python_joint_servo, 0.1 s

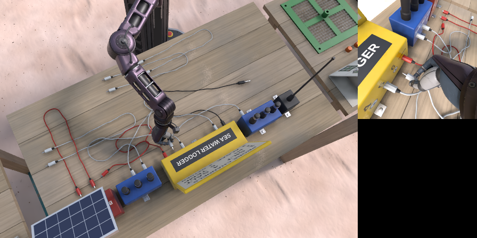R joints 94 91 -114 77 -106 58 -54, 383 -622 47, 52 15 -84, -45 -79 -42, 4, tips 14 27 105, 13 48 106, 6 38 53, -9 36 47, -18 35 43. Torso joints 638. Base. Camera 509 -885 1231, -11 30 -95, 86 51 6
arm.servo_j([1.649, 1.580, -1.994, 1.335, -1.858, 1.021, -0.948])
arm.gripper.move(0.004)
arm.move_thumb(0.014, 0.027, 0.105)
arm.move_index(0.013, 0.048, 0.106)
arm.move_middle(0.006, 0.038, 0.053)
arm.move_ring(-0.009, 0.036, 0.047)
arm.move_little(-0.018, 0.035, 0.043)
torso.move(0.638)
base.move(0.000, 0.000, 0.000)

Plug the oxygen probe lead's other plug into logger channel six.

arm.servo_j([1.650, 1.581, -1.993, 1.336, -1.858, 1.022, -0.949])
arm.gripper.move(0.000)
arm.move_thumb(0.014, 0.039, 0.101)
arm.move_index(0.016, 0.036, 0.101)
arm.move_ring(-0.009, 0.036, 0.046)
arm.move_little(-0.018, 0.034, 0.043)
